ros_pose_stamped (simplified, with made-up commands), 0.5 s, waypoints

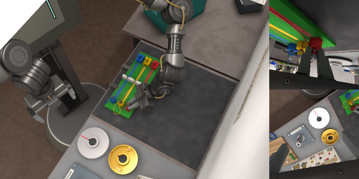R 371 -104 394, 0 0 -100, 0 100 0, 110. L 400 152 46, -37 -61 -70, 86 -51 0, 13. Base. Camera 799 -107 1166, -36 26 -90, 66 75 -5
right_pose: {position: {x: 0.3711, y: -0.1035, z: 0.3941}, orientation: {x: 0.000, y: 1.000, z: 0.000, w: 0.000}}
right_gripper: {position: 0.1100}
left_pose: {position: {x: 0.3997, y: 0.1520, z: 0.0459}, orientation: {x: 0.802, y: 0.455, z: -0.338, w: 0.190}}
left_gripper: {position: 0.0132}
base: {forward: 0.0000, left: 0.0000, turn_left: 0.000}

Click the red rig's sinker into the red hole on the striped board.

right_pose: {position: {x: 0.3721, y: -0.1034, z: 0.3936}, orientation: {x: 0.000, y: 1.000, z: 0.000, w: -0.001}}
left_pose: {position: {x: 0.3996, y: 0.1520, z: 0.0445}, orientation: {x: 0.803, y: 0.456, z: -0.333, w: 0.191}}
left_gripper: {position: 0.0271}
base: {forward: -0.0001, left: 0.0000, turn_left: 0.001}
